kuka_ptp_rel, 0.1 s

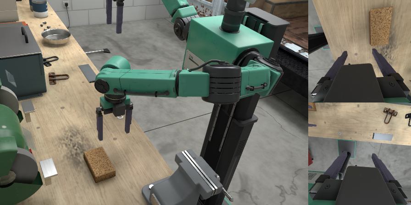R joints -7 126 29 94 -52 104 -159, 359 -263 297, 0 0 -100, 0 -100 0, 80. L joints 108 20 -117 73 -68 76 -44, 478 36 66, 0 0 -100, 100 -1 0, 80. Torso joints 767. Camera 761 672 696, -45 -68 -58, -87 48 10

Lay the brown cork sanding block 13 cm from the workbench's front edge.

R: PTP_REL {A1 -0.05, A2 0.05, A3 0.01, A4 -0.03, A5 0.03, A6 -0.03, A7 0.00}
L: PTP_REL {A1 -0.50, A2 0.17, A3 -0.06, A4 -1.89, A5 0.05, A6 0.34, A7 -1.89}
